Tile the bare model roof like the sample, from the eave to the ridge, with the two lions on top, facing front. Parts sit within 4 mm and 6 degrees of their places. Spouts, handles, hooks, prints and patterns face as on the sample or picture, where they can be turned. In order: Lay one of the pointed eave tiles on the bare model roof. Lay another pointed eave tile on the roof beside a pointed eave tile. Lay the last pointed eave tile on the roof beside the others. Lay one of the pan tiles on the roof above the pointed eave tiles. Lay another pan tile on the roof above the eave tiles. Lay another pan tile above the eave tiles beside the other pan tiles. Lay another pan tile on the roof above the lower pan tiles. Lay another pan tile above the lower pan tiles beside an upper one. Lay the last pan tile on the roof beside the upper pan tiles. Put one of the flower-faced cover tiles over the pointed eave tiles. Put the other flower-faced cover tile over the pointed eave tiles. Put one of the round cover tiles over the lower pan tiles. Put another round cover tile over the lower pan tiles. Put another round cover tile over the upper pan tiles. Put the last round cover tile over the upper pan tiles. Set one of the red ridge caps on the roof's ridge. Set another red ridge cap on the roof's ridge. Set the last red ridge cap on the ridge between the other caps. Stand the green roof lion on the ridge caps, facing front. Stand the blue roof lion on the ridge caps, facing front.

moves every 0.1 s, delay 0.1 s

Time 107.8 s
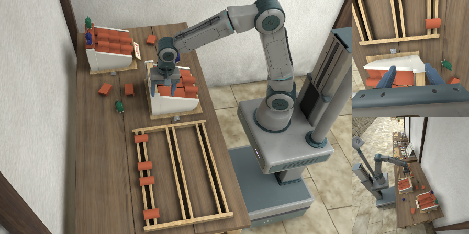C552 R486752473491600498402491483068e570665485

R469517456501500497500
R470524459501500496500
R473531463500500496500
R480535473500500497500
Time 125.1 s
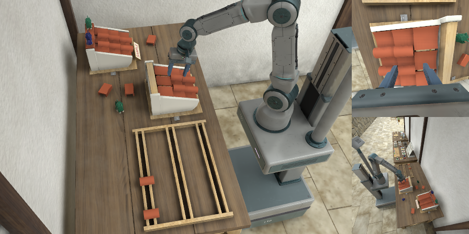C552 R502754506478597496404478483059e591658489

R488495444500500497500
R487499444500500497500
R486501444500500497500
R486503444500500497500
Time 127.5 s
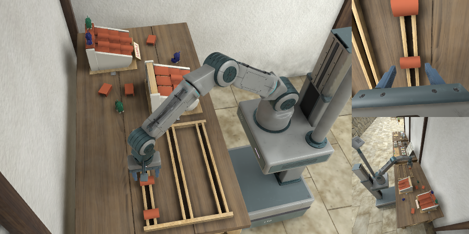C552 R476778399500600499402500482068e540693454

R501504500
R501510500
R501512500
R500509500
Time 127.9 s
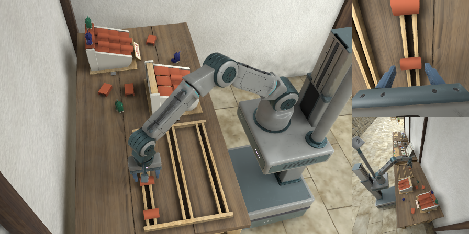C552 R477781399500600499402500482068e539693454

R500506500
R500504500
hold
hold
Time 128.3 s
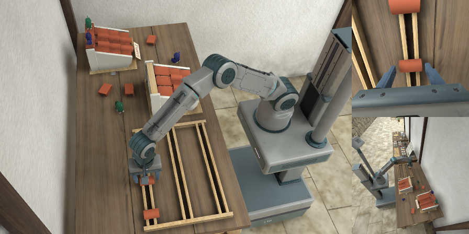C552 R477783399500600499402500482068e539694454

R500500500499500500474
hold
hold
hold
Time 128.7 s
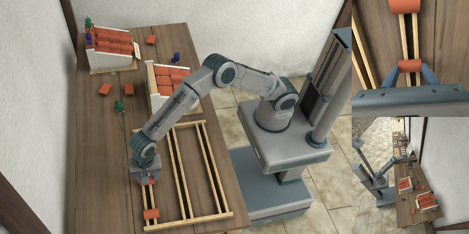C552 R477783398500600498402499482053e539694454

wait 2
R501491504
R502483510
R503476520500500501500
R505474529500500502500
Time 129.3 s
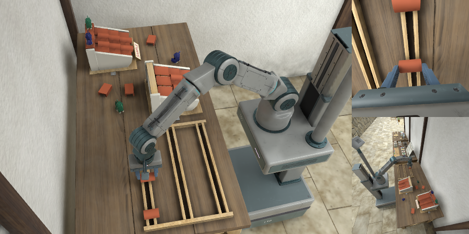C552 R477778401499600498402499482054e540692456

R507473539500500502500
R508473545500500503500e523471531
R508475548500500503500
R508477549500500503500
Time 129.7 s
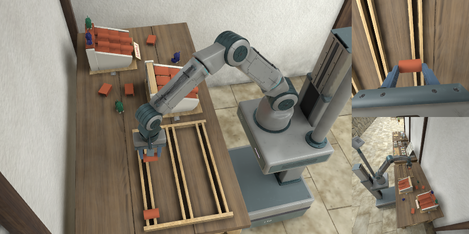C552 R480767418495600498402495482054e548680466

R508478550500500503500
R508479550499501503500
R509481551499500503500
R508482551500500504500
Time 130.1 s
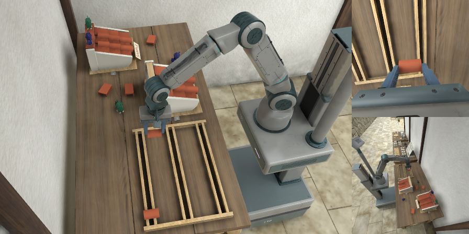C552 R483758439490599497402490483054e561670477

R509483551500500504500
R509484551500500503500
R509486552500500503500
R508487553500500503500
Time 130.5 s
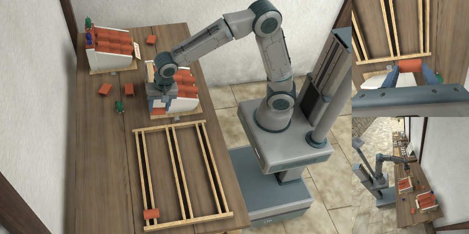C552 R487750464484599496403484483054e576662485

R509489553499500503500
R509491553499500503500
R509496553500501503500
R508502552500501504500
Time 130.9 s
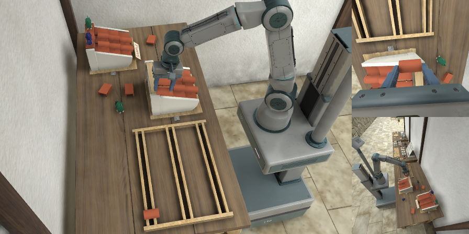C552 R490747484480598495404479483054e583660487

R507511544500500503500
R506517534500500502500
R504520521500500501500
R502518511e496502509
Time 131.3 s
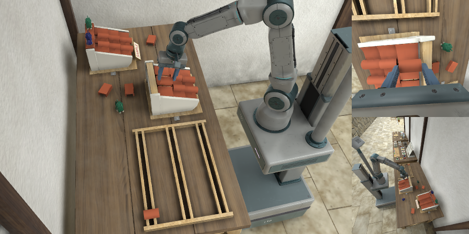C552 R492752501476597495405475483054e586660490

R500513504
R500507501
R500503499
R500501499
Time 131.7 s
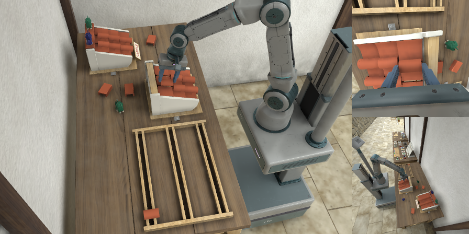C552 R493757503476597495405475483054e584660493

hold
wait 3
R500504500
R501508499
R501509499
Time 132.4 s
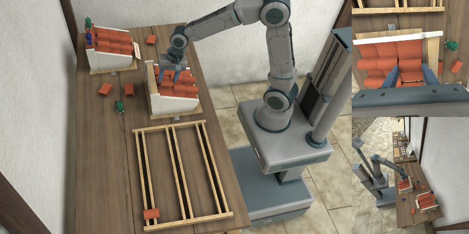C552 R493757503476597495405475483054e584660493

R500508499
R500507500
R500506500
hold
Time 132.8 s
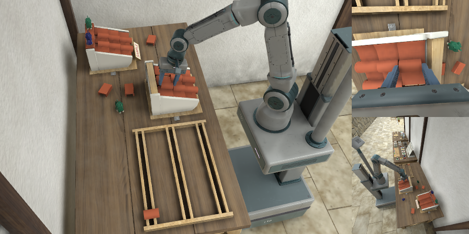C552 R493761503476597495405475483054e583661494

hold
hold
R500500500500499501510
R500500500500500501506
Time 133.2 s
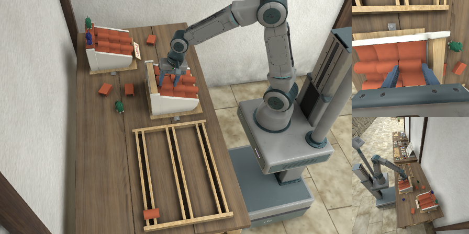C552 R493762502475597495405475483054e582661494

R500500500500500500500
hold
hold
hold
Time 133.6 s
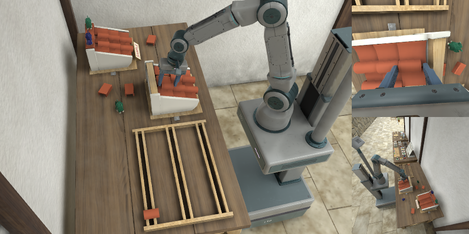C552 R493762502475597495405475483060e582661494

R501492497
R503484491
R503480478
R501482465500500499500
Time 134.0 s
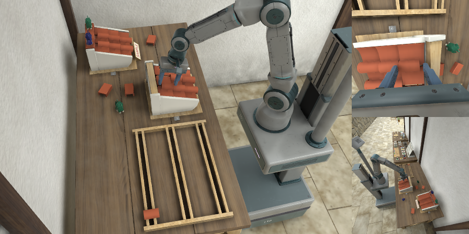C552 R494758500475597495405475483060e584660493

R499486454500500498500
R497491448501500497509
R496495445501500497500
R495498444500500497500
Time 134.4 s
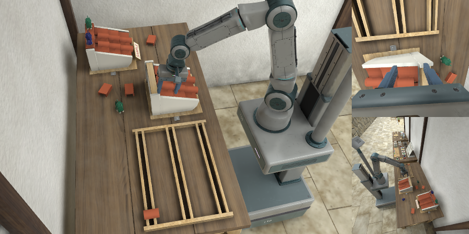C552 R493752477479598496404478483069e585659486

R495500445500500497500
R495502445500500497500
R494503444500500497500e477508492
R494504444500500497500e474510491
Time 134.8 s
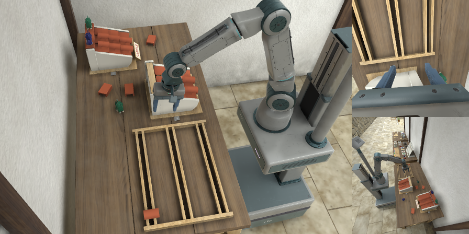C552 R491753456483598496403482483069e580661483

R494505445501500497500e473511488
R494505444501500497500
R494506444500500497500
R494507445500500497500
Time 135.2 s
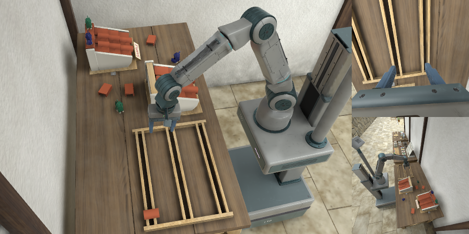C552 R489755429488599498402488483069e566667475

R494508445500500498500
R494509445500500498500
R494510446500500497500
R493511446500500497500
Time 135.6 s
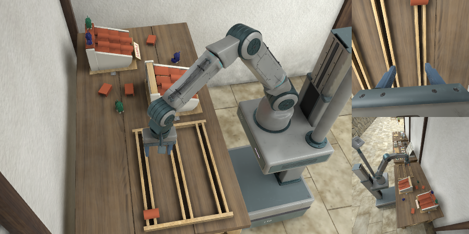C552 R487758409492600498402491483069e557673467

R493513446500500497500e474531467
R494514446500500497500e476535465
R493517447500500498500e479538462
R494519448500499498500
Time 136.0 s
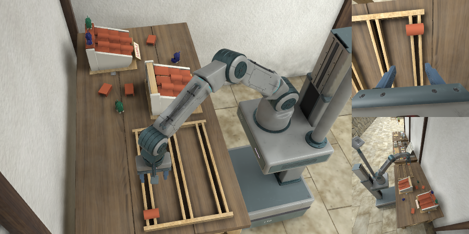C552 R484764386497600499402497483069e546687452

R495521456500499498500
R496522466500500499500
R497521477
R498518486500500500500
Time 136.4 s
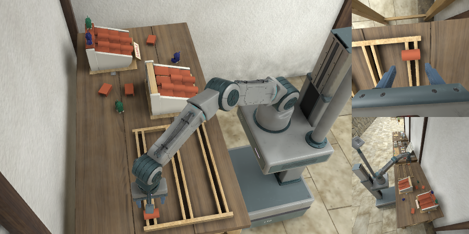C552 R483773369499600499402499482069e541703436

R499512494
R500507498
R500503500
hold
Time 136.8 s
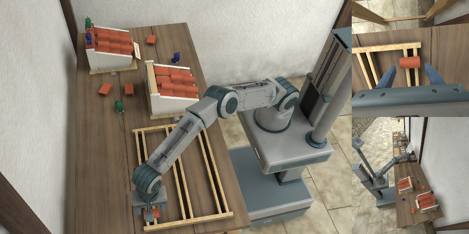C552 R482777366499600499402499482069e540708433

hold
R500499501
hold
hold
R500505500
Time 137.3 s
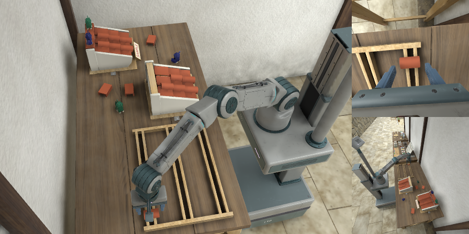C552 R482777366499600499402499482069e540708433

R501509501500500499500
R501511501
R501510500
R500507500
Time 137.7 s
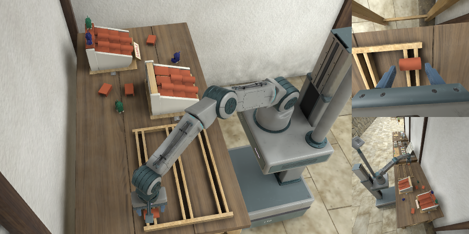C552 R483781366500600499402500482069e539709433

R500503500
R500501500
R500500500500500500474
R500500500
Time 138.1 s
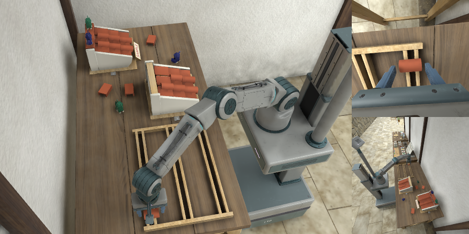C552 R483783366500600499402500482063e539710433

hold
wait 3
R500491502
R501482506
R501473515
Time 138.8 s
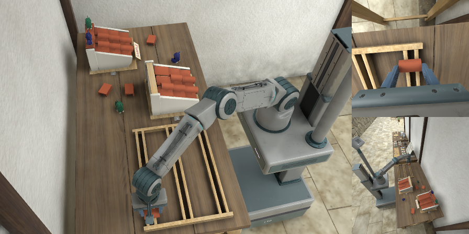C552 R483781366500600499402500482054e539709433

R502470525500500501500
R502470537499500502500e508462534
R503472545499500502500e510460540
R502476550500500502500
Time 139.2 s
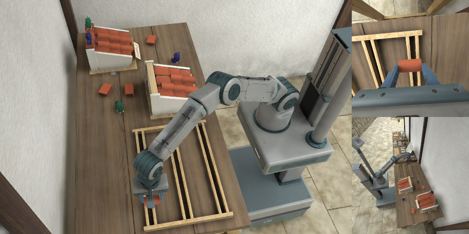C552 R483770376498600499402498482054e542697442

R503479550500500502500
R503482551500500502500
R503484552500500502500
R503486553500500502500
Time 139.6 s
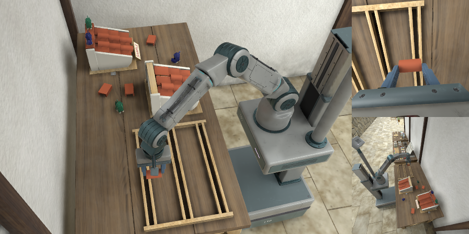C552 R484761397495600498402495482054e549682458

R504487553500500503500
R503488553e523480530
R503489553500500502500e522483528
R503490553500500502500e524484525
